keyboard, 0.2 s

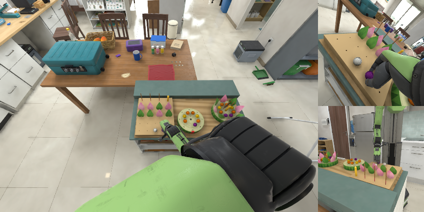R 33 836 313, 0 100 0, -37 0 93, 13, tips 15 26 124, 15 65 125, 6 43 71, -10 41 62. Base. Head -28 58. Camera 896, 0 85 53, 100 0 0

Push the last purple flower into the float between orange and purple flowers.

> r16 s1 x13 middle 0 0 -1 ring 0 0 -1
